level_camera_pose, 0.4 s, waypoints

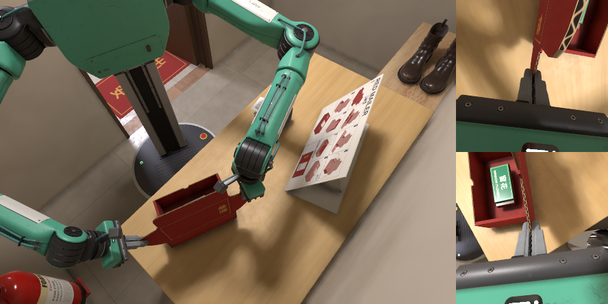R -308 817 195, 53 81 24, 40 0 -92, 2. L -14 804 325, -13 99 -6, -41 0 91, 2. Base. Camera 994, -7 86 51, 100 8 0
R423704299553581524540500408002 L497701331487599494459500591002 B500500500

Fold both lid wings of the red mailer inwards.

R422704302557581512521499402000 L495701333488599491442500581000
